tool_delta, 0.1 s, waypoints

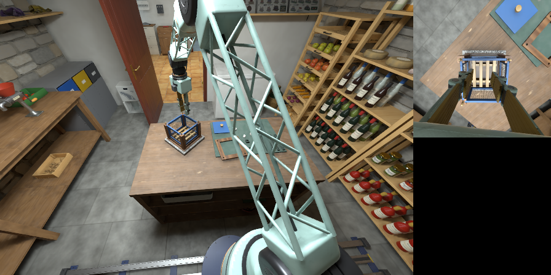R -160 590 828, 0 100 1, 67 1 -74, 50. Base. Head -5 47. Camera 1707, 0 73 69, 100 0 0

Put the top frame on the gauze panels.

R550563504498500514500 B500500500 E495500
